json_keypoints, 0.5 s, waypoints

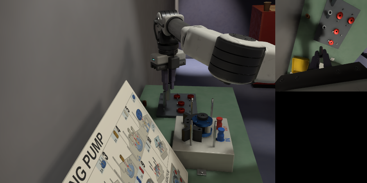R 719 -166 978, 0 0 -100, -80 -60 0, 13. Base. Camera 645 715 1348, 19 -90 -40, -98 -18 -5
{"arm": {"points": [719.7, -166.3, 1098.4, 732.3, -156.4, 978.4, 706.2, -175.9, 978.4]}, "base": [0.0, 0.0, 0.000]}

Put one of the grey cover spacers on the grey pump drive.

{"arm": {"points": [658.8, -78.5, 1174.8, 665.5, -72.1, 1054.8, 649.4, -84.0, 1054.9]}, "base": [0.1, -0.1, 0.000]}
